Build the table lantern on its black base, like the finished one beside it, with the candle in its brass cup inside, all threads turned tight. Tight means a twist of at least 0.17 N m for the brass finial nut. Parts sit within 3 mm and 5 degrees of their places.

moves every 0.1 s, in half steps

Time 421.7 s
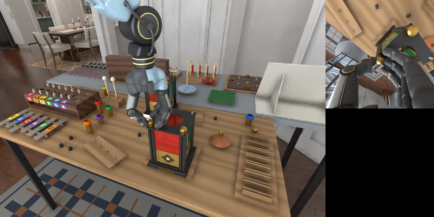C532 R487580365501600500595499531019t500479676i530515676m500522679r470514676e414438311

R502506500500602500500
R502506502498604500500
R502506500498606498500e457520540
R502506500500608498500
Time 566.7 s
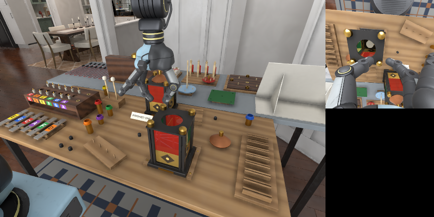C532 R493568379500600500404500529032t500471675i530624657m500527678r470624657e462437287

R484502458500408500500e516508443
R484506458500408500500e529516435
R484510458498408502500e541522432
R484516458498412502500
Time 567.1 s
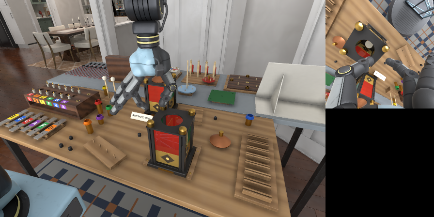C532 R489569370500600500406500466032t500471675i530624657m500527678r470624657e466439275

R483522462498418500500
R488528469500434500500e561538449
R491532481500454500500e560538465
R497526492500474500500e540526484
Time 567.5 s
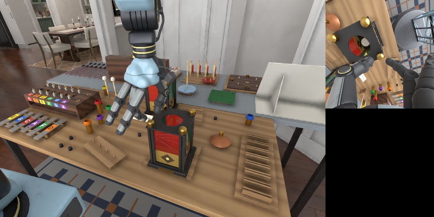C532 R487574365500600501428500431032t500471675i530624657m500527678r470624657e478446265

Re514510496
hold
hold
hold
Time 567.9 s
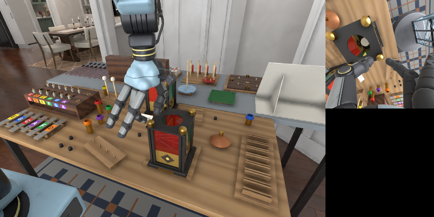C532 R487575365500600500430500429032t500471675i530624657m500527678r470624657e480448265

R498516502
R496530503
R498538502
R498532502
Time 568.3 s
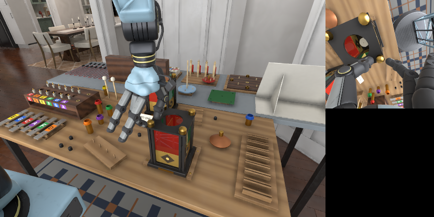C532 R487580365500600500429500429032t500471675i530624657m500527678r470624657e482448268

R500520500
hold
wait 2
Rt500500501
Rt500502501m500496500
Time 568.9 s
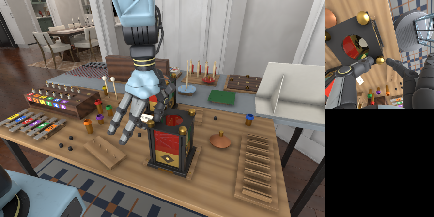C532 R487581365500600500429501429032t500471676i530624657m500526678r470624657e483449269

Rt500506500m500493500
Rt500509500m500490500
Rm500499500
Rt500504498i500499501m500491496r500498501
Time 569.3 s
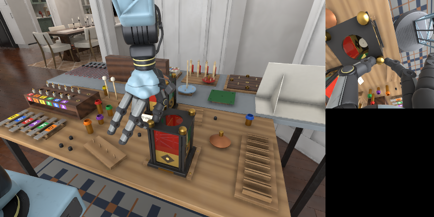C532 R487581365500600501429501429022t500477676i530624657m500522679r470624657e483449269

Rt500513494i500496503m500476489r500494505
Rt500522489i500492506m500462480r500492506
Rt500523489i500492506m500461480r500492506
R500502500t500524489i500492506m500460479r500492506
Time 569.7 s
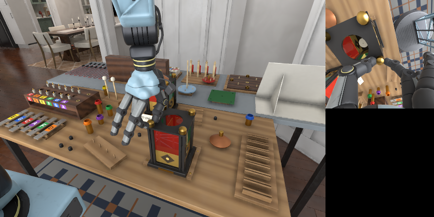C532 R487581365500600501429501429018t500479674i530617663m500520677r470616663e483449269

Ri500492505r500492505
Ri500492505r500492505
Ri500492505r500492505
Ri500492505r500492505
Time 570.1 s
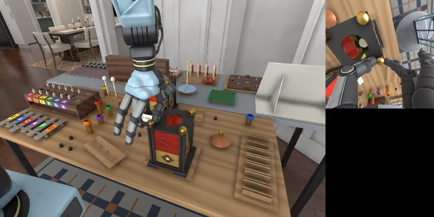C532 R487581365501600501429501429017t500479674i530606670m500520677r470605670e483449269

R500502500498504502500i500492505r500492504
R500500500498520502500i500491504r500492504
R500500500500538502500i500493504r500493504
R500500500500550500500
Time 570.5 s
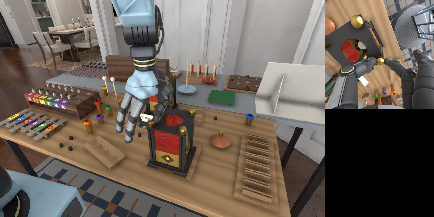C532 R487581365500600500421500438018t500479674i530597675m500520678r470597675e480447270

R498500502500552500500
R498500502498552500500
R500500502500552500500
R500500502500552500500
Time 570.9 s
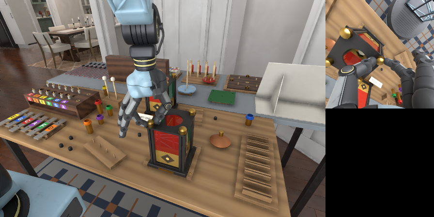C532 R487581365500600500403500474017t500479674i530596676m500520677r470595677e472442275

R498500502500550500500
R498500502500534500500
hold
hold
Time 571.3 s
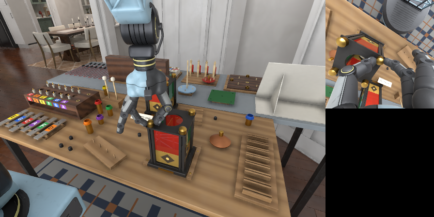C532 R487581365500600500400500493017t500479674i530596676m500520677r470595677e467439278

R500500502500520502500
R500500502500538502500
R498500502500548500500
R500500502500546500500
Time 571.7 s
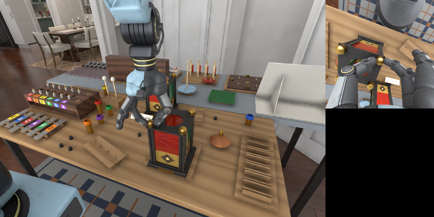C532 R487581365500600500401500517017t500479674i530596676m500520677r470595677e463438280

R500500502500530500500
hold
R500502502502504500500
hold
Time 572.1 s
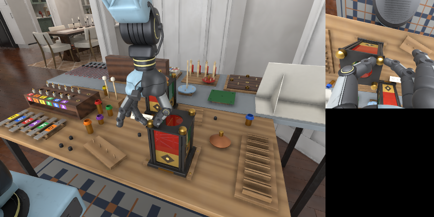C532 R487581365500600500403500525017t500479674i530596676m500520678r470595677e461436282

hold
hold
R500502500500500500500
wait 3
Rt500514494m500475489
R500502502t500502499m500495499
Rt500499500m500501500
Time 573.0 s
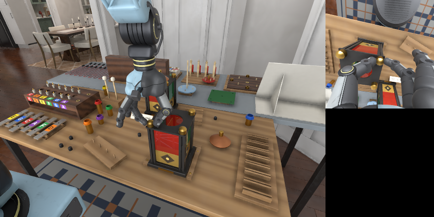C532 R486581365500600500403500525019t500478675i530596676m500520678r470595677e460436282

hold
Rt500499500
Rm500500499
Rt500497500m500502500
Rt500497500m500503500
Rt500497500
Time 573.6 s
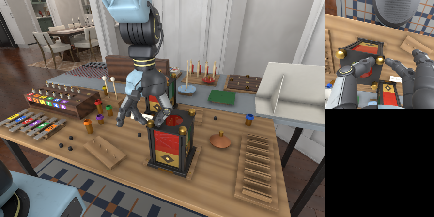C532 R487581365500600500403500526026t500475675i530596676m500524678r470595677e460436282

Ri500511494m500502500r500511494
Ri500517490r500517491
Rt500499501i500520487m500501500r500519489
Rt500499501i500516489r500516489
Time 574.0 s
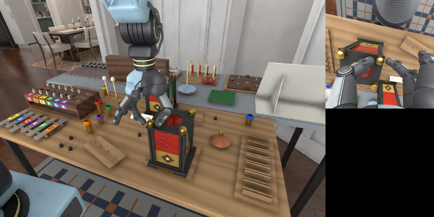C532 R487581365500600500403500526029t500473675i530611667m500526678r470611668e460436282

R500502502t500499501i500512491r500511491
R500500502i500507494r500508493
R500500502t500499500
R500488502r500503497
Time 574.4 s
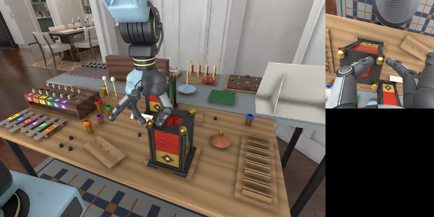C532 R487581365500600500403500526031t500472676i530623659m500526678r470622659e460436282

R500462502i500502499r500502498
R506444515500502500500e471490482
R518446544e523508489
R532460572500504502500e564524509
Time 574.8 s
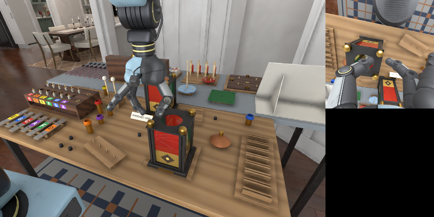C532 R488571368501600501404500526031t500471676i530625657m500526678r470624657e458435279

R540480585500504502500r500501500e588536524
R534498582500504500500e598544535
R533514578500504498500e587544544
R529528561500504500500e552528551
